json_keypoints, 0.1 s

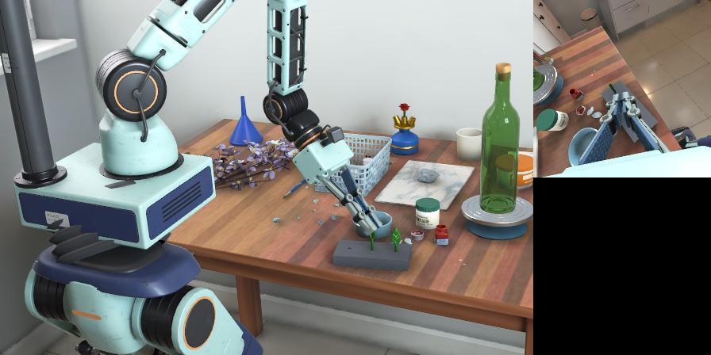R 262 -335 79, -16 -66 -74, -97 24 0, 4. Base. Camera -1011 -832 745, 81 45 -38, 46 -88 -7
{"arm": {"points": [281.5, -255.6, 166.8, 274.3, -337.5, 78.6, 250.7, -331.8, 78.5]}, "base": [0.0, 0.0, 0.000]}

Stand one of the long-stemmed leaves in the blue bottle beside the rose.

{"arm": {"points": [281.5, -255.6, 187.8, 272.2, -337.0, 99.6, 252.7, -332.3, 99.5]}, "base": [-0.2, 0.0, 0.000]}
